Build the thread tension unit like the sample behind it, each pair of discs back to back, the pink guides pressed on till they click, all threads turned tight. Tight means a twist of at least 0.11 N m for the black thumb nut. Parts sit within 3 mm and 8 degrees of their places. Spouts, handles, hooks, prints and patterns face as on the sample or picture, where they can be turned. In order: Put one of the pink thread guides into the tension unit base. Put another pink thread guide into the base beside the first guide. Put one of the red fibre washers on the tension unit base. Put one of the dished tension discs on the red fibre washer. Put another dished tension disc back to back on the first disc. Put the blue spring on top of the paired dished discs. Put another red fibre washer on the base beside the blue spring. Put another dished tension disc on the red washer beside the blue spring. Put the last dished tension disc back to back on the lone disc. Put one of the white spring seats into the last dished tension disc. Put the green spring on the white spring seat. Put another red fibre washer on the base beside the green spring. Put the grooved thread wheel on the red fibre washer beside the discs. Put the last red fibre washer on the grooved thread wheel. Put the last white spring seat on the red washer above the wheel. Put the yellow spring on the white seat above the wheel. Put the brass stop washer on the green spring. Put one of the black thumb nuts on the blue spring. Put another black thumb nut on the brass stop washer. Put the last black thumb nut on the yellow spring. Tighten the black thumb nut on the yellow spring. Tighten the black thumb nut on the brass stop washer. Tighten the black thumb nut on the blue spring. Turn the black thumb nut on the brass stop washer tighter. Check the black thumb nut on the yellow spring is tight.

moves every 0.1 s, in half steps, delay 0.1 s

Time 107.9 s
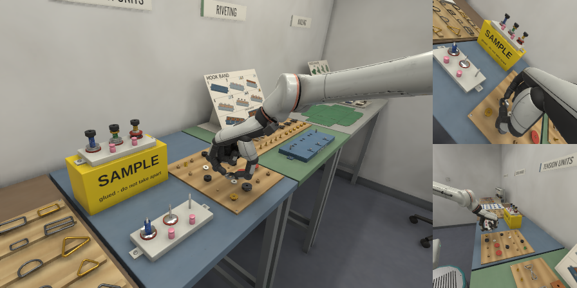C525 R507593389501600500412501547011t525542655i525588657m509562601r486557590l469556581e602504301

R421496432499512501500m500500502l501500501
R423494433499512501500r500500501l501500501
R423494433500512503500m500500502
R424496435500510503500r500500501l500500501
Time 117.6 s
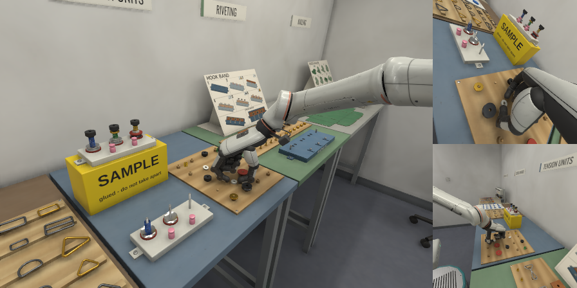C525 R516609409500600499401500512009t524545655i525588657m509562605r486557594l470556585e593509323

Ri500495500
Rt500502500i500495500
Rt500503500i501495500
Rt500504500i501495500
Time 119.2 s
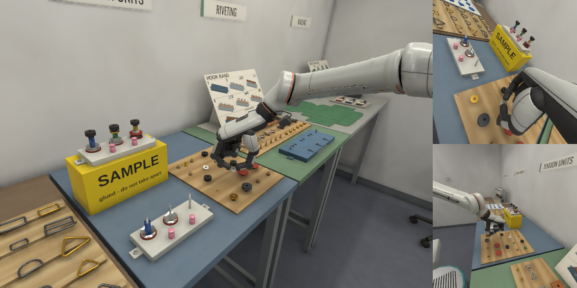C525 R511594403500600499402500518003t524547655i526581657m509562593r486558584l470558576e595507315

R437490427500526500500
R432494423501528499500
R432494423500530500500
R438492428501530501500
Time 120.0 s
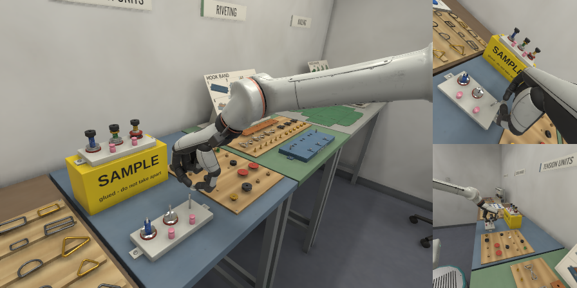C525 R483592372501600500418501558003t524547655i526581657m509563592r486559583l469558575e597504301

R449494440499518501500
R462498455500512500500
R474496472499508501500
R486498485499504501500
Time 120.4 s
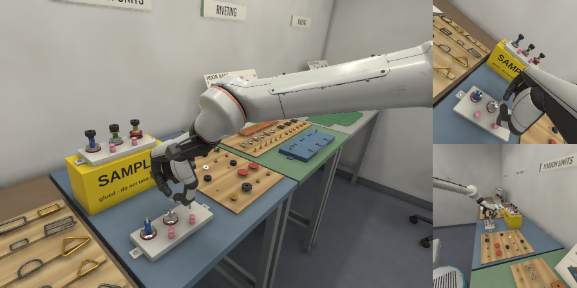C525 R474591362501600500425501566003t524547655i526581657m509563592r486559583l469558575e594505301

R497500494
hold
R503498500
hold
hold
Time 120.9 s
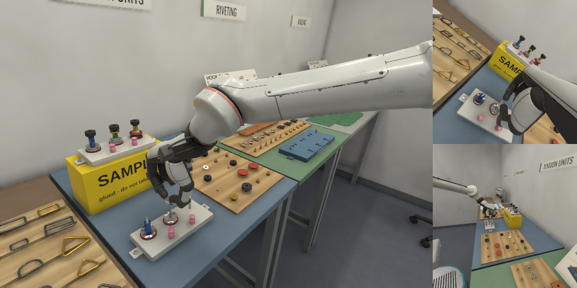C525 R474591361500600500425501566003t524547655i526581657m509563592r486559583l469558575e594505301

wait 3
R503506503494500497500
R503510503489500498500
R501512501
R501508501497500500500
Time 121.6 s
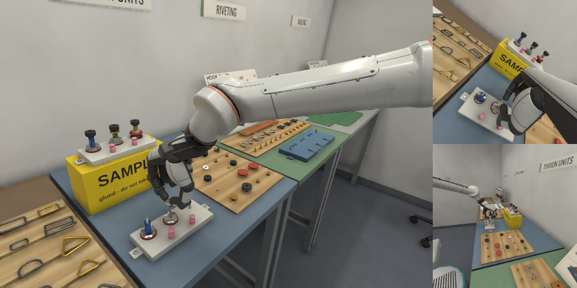C525 R474593361502600494425505566003t524547655i526581657m509563592r486559583l469558575e592505302

R501510501
R501512501
R503516500
R501518499
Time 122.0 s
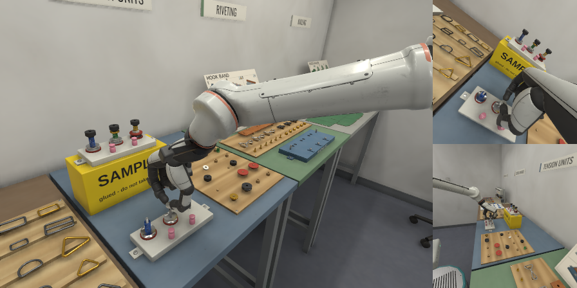C525 R474596361502600494425505566003t524547655i526581657m509563592r486559583l469558575e591505303

R501524499
R503528500
R503526500
R503520500
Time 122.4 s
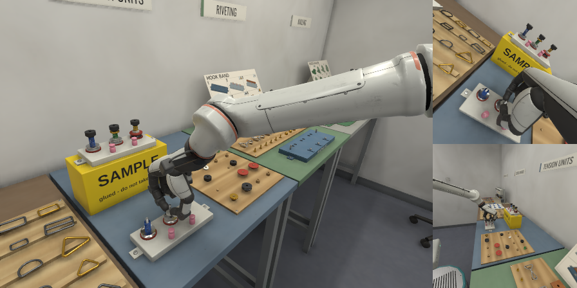C525 R474602361502600494425505566003t524547655i526581657m509563592r486559583l469558575e590506303

hold
R501502501
hold
hold
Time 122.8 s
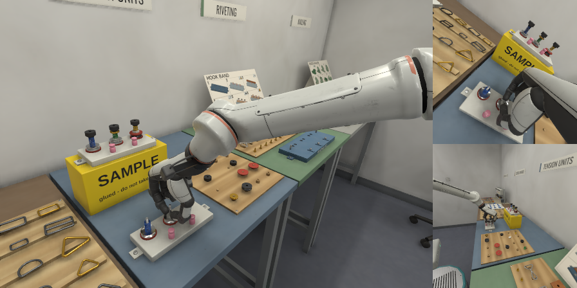C525 R474604361502600494425505566004t524547655i526581657m509563592r486559583l469558575e590506303

Rt501504499i500497499r500501499
Rt500501500i500499500r500500499
Rt500499500i500501500r500499500l500500501
Rt500498500i500502500r500500501l500500501
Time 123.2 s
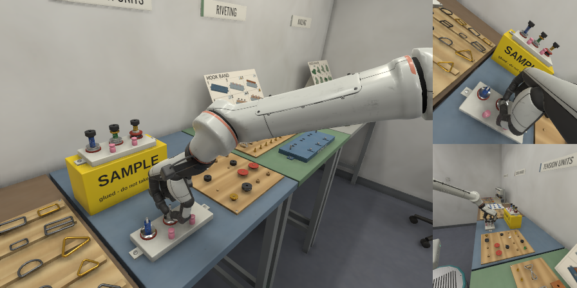C525 R474604361502600494425505566004t524547655i526581657m509563592r486559583l469558575e590506303

R501500499i500503500l500500501
Rt500497500i500504501l500500499
Rt500495500i499508501m500500502r500499501l501499501
Rt500494499i498511500m500499507r500498504l501498504
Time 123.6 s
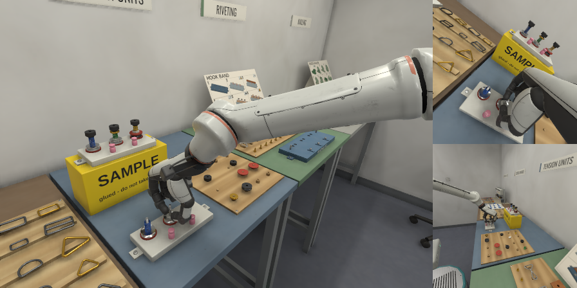C525 R474604361502600494425505566009t524544655i526584657m509563593r486559584l469558575e590506303

Ri498511500m500500509r500498507
Rt500498500m500500508r500499506l501498504
R503494500t500501500i500499500m500500506r500501504l501499504
R503480500t500503500r500500503
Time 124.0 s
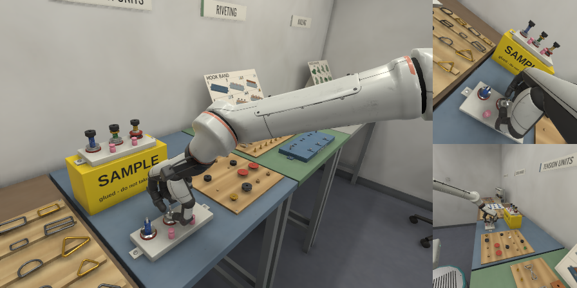C525 R474604361502600494425505566017t524540655i524594657m509562603r486557591l470555581e590506303

R501462501500502500500i500497500r500500503l500500502
R502450504m499500501l500500502
R505448510500502500500
R515460537500508500500
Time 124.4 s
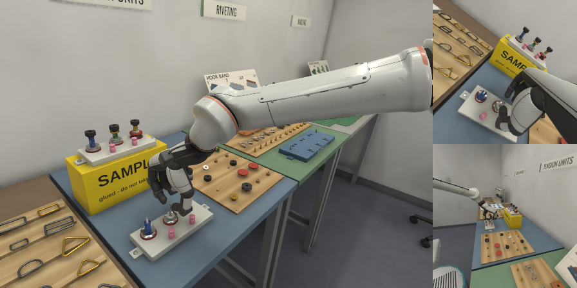C525 R474594362502600494426505567013t524542654i524592657m509562605r486557594l470555584e592505302

R523478567501516499500m500500501
R529494585501522499500
R532498593501526499500
R533500597503530500500
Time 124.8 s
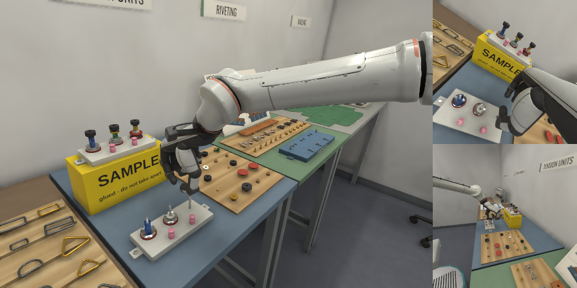C525 R480592379501600494437506578013t524542654i524592657m509561605r486557594l470555584e589506306

R533500597503532500500
R532500596503532500500
R532500596504534498500
R532502593504534498500
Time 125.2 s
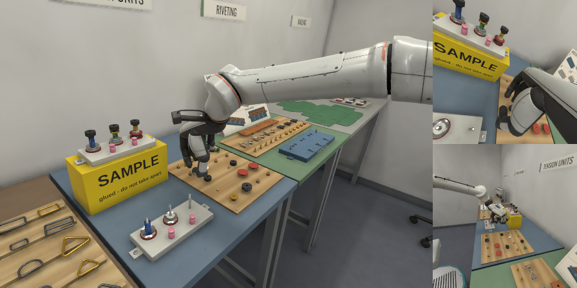C525 R486592401500600494458505591013t524542654i524592657m509561605r486557594l470555584e585508313

R532500590504534498500
R530500589504534498500
R530500592504534498500
R530502592506534497500
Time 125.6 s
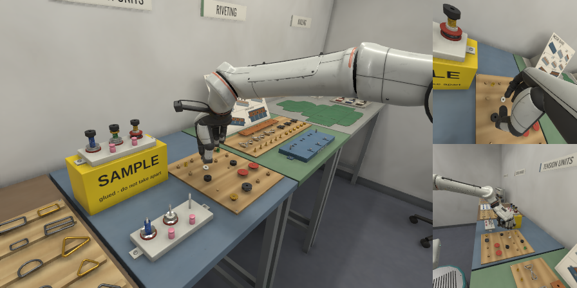C525 R493592421500600495483505598013t524542654i524592657m509561605r486557594l470555584e579513322

R530500592506534497500
R530500592504532498500
R532500596506532500500
R532504596504530498500
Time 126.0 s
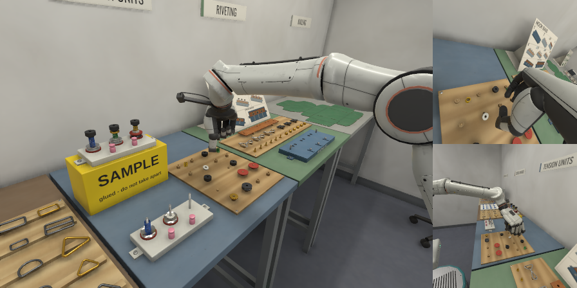C525 R499593442500600497508503600013t524542654i524592657m509561605r486557594l470555584e572521334

R530506595504528498500
R525518579503522500500
R522526560503518500500
R510528533503512500500
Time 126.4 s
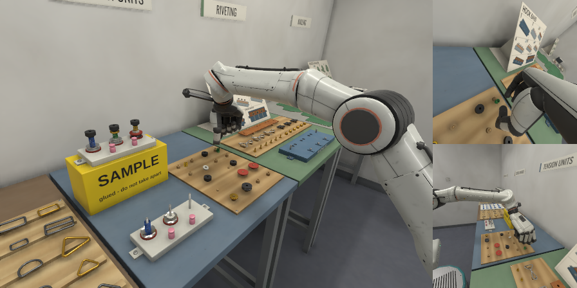C525 R505597460500600498525502597013t524542654i524592657m509561605r486557594l470555584e566532346

R505524515503506500500
R501512501503502500500
hold
hold
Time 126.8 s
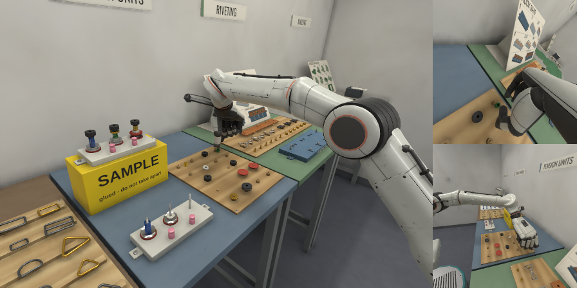C525 R505600462500600499528501596013t524542654i524592657m509561605r486557594l470555584e565534348

hold
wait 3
R500496497
hold
R500498497
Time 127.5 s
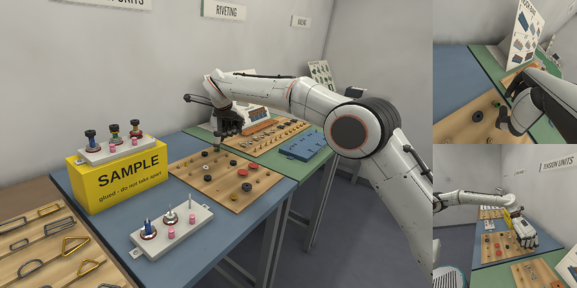C525 R505600462500600499528501596013t524542654i524592657m509561605r486557594l470555584e565534348

hold
hold
R499512499i500499499
R496526499t500503499i500496498m500500497r500500497l500501498
R496532499t500501500i500499500m500501500r500500499l500501500
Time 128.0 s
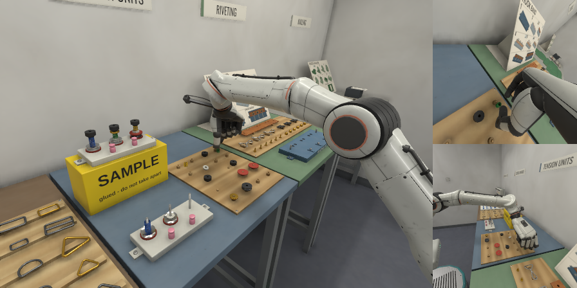C525 R504603462500600499528501596012t524543654i525591656m509561605r486557593l470555584e565535348

R499528499t500502499i500498499m500500498r500500498l501501499
R501522499t500502499i500497499m500500496r500500496l501501496
R501514499t500500501i500499501m500500502r500500501l500500501
R501506499t500500501i500499500m500500502r500500502l500499501
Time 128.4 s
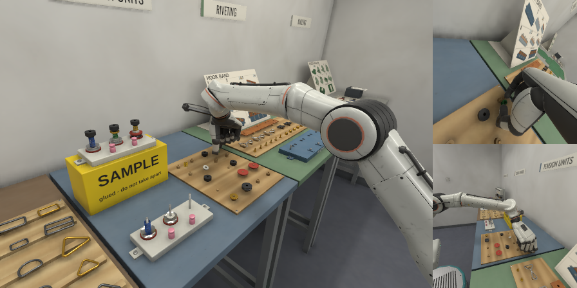C525 R504609462500600499528501596008t524545653i525588655m509561601r486557590l470556581e564535348

Rt500499501i500501501l500500503
Rm500501502r500500502l500500501
hold
Rt500503500i500498500
Rt500505500i500495500
hold
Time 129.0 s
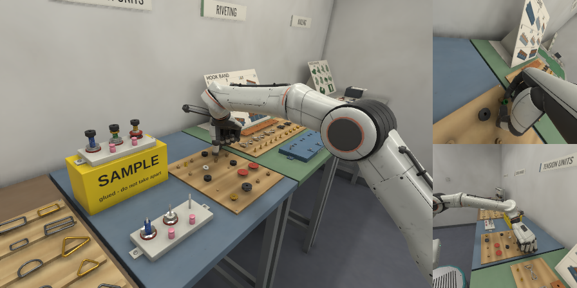C525 R504609462500600499528501596008t524546654i525589656m509562606r486557594l469556584e564535348

Rt500503500i501495500
Rt500502500i501495500
Rt500502500i501495500
Rt500503500i500495500
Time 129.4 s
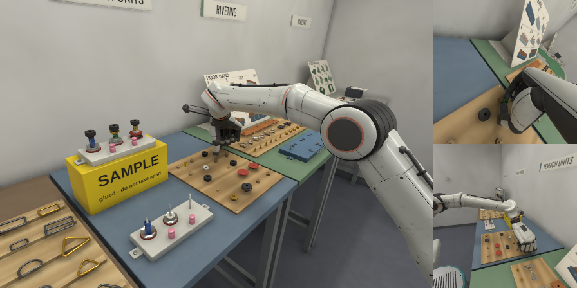C525 R504609462500600499528501596001t524550655i526583657m509562606r486557594l469556584e564535348

Rt500500499i500499499m500500499r500500499l501500500
Rt500502498i500497498m500500496r500500496l501500497
Rm500499495
Rt501504499i501496499m500500495r500500496l501501496
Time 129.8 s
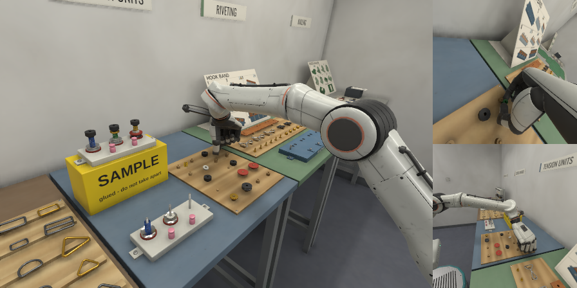C525 R504609462500600499528501596000t524550654i526581656m509562603r486557592l470556583e564535348

R501490499m500500495r500500496l501501496
R501478499m500500496r500500496
R501462499m500500496r500500496l500501497
R501452496m500500496r500501496l500501497
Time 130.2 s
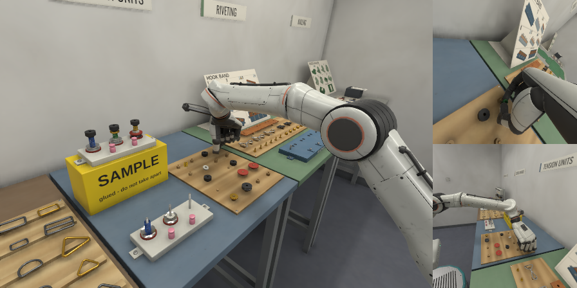C525 R504606462500600499528501596000t524550654i526581657m509562597r486557587l470557578e565535348

R500446492500498500500
R498448482500496500500i500496498m500501496r499501497l500501497
R486462453500488500500
R477478420500480500500r499502498
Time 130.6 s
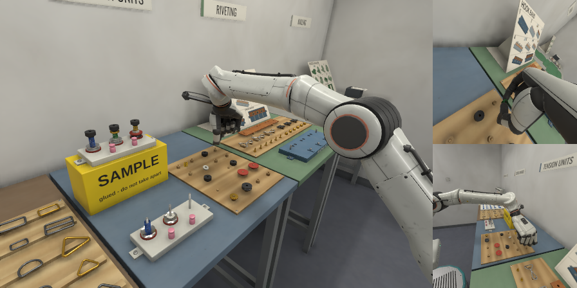C525 R503596459500600499526501597000t524550654i526580657m509563593r486558583l470558575e566530344

R472488402501474499500
R470492395500470500500
R469496397499468501500
R471494398499466499500
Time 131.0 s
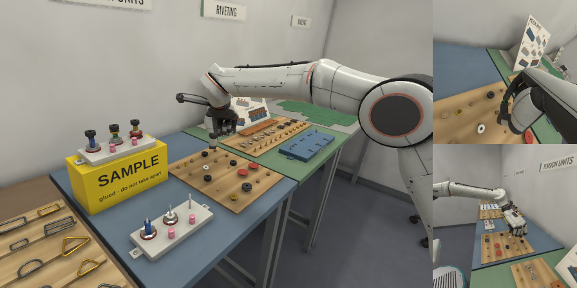C525 R497594438500600500505500600000t524550654i526580657m509563592r486559582l469559574e573517329

R471496398499464499500
R471496401497462500500
R474496404497462500500
R474496406499464501500
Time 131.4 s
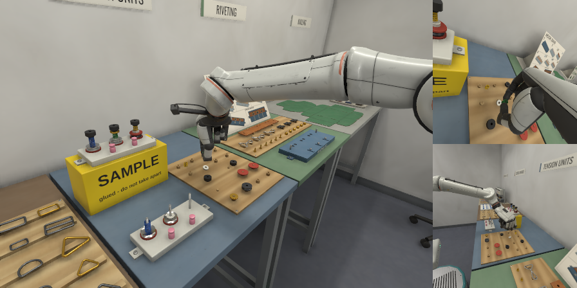C525 R491593416501600500478500597000t524550654i526580657m509563592r486559582l469559574e581510317

R471496404497464503500
R471494404496464502500
R472494402497464500500
R472494400497466500500
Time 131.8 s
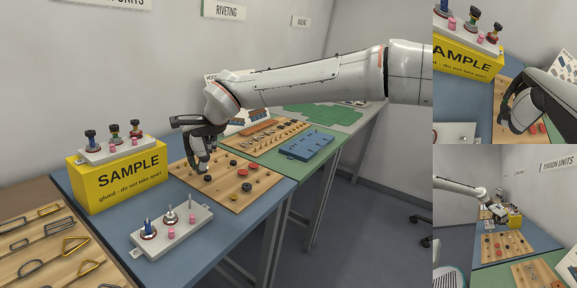C525 R484593395501600500452500588000t525550654i526580657m509563592r486559582l469559574e588507308

R469496397497466500500
R469496397497468500500
R472496408497474503500
R476496422497480503500
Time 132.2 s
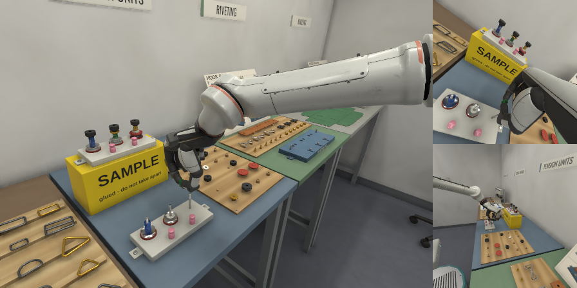C525 R478592372501600501432500573000t525550654i526580657m509563592r486559582l469559574e593505302

R481496443497486500500
R490496464497492500500
R496498483
hold
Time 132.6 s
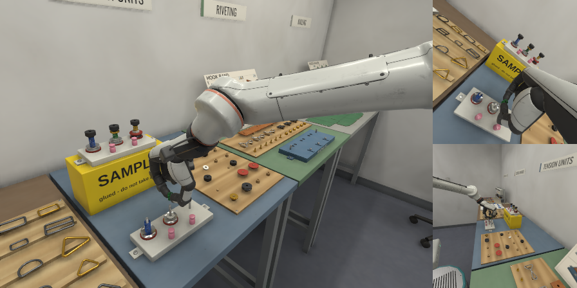C525 R474592361501600501425500567000t525550654i526580657m509563592r486559582l469559574e594505301

hold
hold
hold
hold
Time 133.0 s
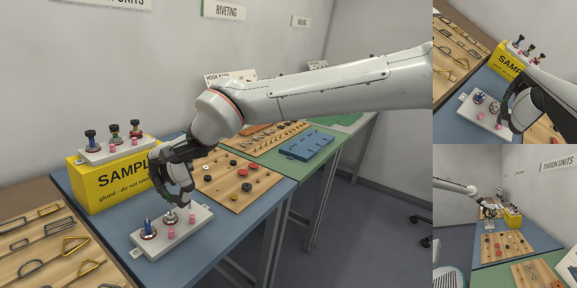C525 R474592361500600500425500567000t525550654i526580657m509563592r486559582l469559574e594505301

hold
R501500501
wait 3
R503504500494500503500
R503510500490500505500
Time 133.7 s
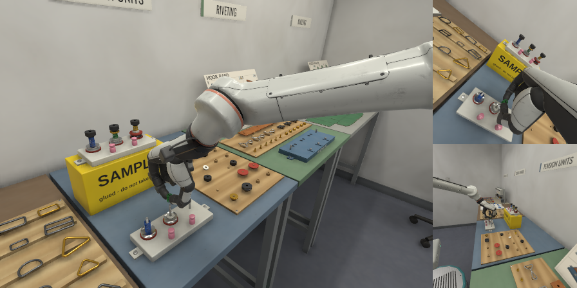C525 R474592361500600499425501567000t525550654i526580657m509563592r486559582l469559574e594505301

R501510501493500505500
R501510501
R503510500
R503512500
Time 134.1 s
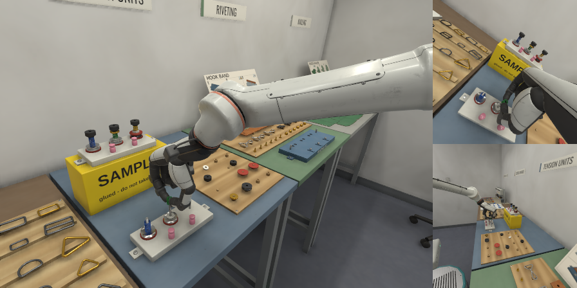C525 R474595361498600495425501567000t525550654i526580657m509563592r486559582l469559574e594505301

R503512500
R501516499
R500520500
R501522501
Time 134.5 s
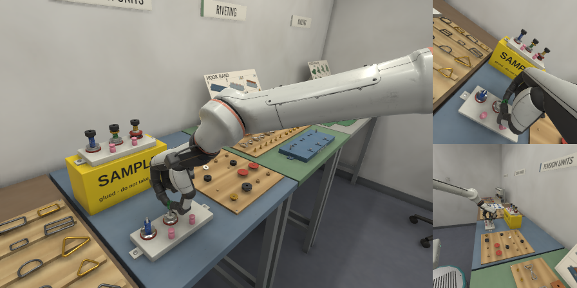C525 R474598361498600495425502567000t525550654i526580657m509563592r486559582l469559574e593505302

R503520500
R503518500
hold
hold
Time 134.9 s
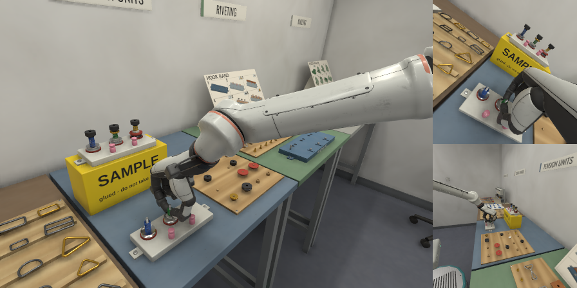C525 R474603361498600495425501567000t525550654i526580657m509563592r486559582l469559574e592505302

hold
hold
Rt500502500i500498499
Rt500500501i500499500
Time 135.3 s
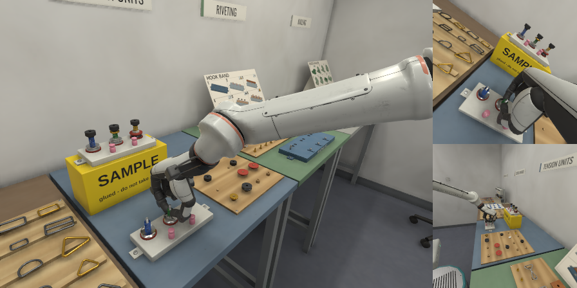C525 R474603361498600495425501567000t525550654i526580657m509563592r486559582l469559574e592505302

Rt500499500i500501500
Rt500498499i500502500
Rt500498499i500503499
Rt500497500i499503500
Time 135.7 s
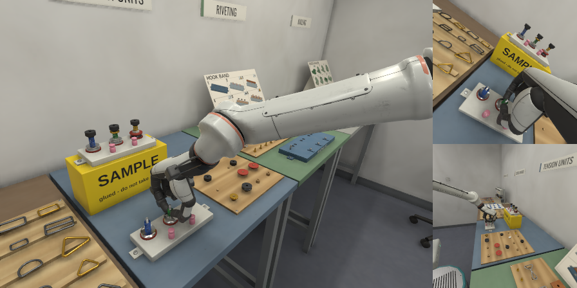C525 R474603361498600495425501567003t524548654i526582657m509563592r486559582l469559574e592505302

Rt500492500i499509500m500499505r500499503l500498503
Rt499487500i498514500m500499508r500500505l500498505
Rt499487501i498515499m500500509r500499505
Rt499491502m500500508
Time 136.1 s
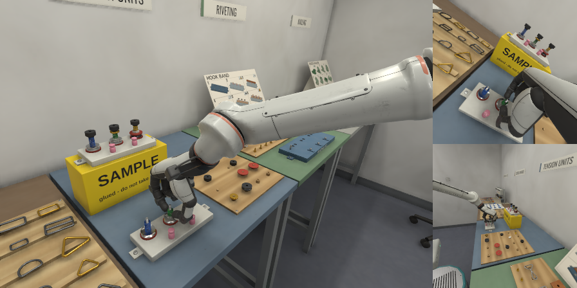C525 R474603361498600495425501567018t524538654i524594657m509562598r486559585l469557578e592505302

Rt500497500m500500506r500500503l501500502
Ri500501500r500500503l501500502
Rl501500502
Rr500500503l500500502
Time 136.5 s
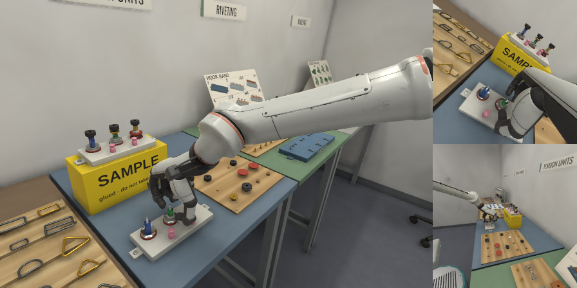C525 R474603361498600495425501567027t523533655i523600656m509562605r486558589l469556580e592505302

R501490499r500500503l500500502
R501472499r500500503l500500502
R507454507500498500500r500499502l501500502
R518446519r500499502
